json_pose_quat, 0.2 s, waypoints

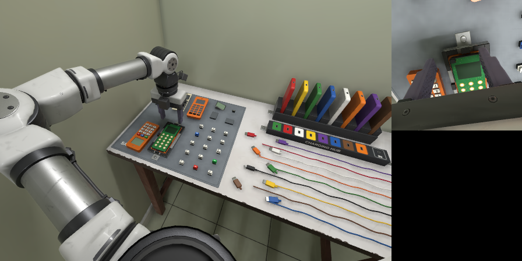R 749 -54 46, 0 0 -100, -57 -82 0, 62. Base. Camera 247 -20 513, 66 -17 -74, -25 -97 0
{"arm": {"position": [0.749, -0.054, 0.046], "rotation": [0.001, 0.954, -0.301, 0.001], "gripper": 0.062}, "base": [0.000, 0.000, 0.000]}

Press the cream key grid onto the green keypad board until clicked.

{"arm": {"position": [0.800, -0.080, 0.046], "rotation": [0.001, 0.957, -0.289, 0.001]}}
